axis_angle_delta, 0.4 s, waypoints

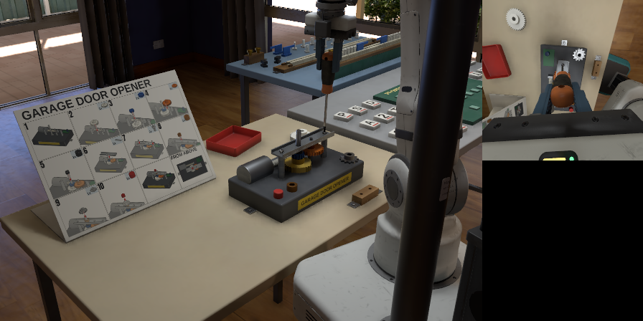R 500 -119 292, 1 0 -100, -91 -41 -1, 31. Base. Camera -491 636 645, 80 -41 -44, -47 -88 -3

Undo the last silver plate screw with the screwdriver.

position: -0.2 0.0 0.2; rotation: 0.01 0.00 -1.00 48.7; gripper: 2.2
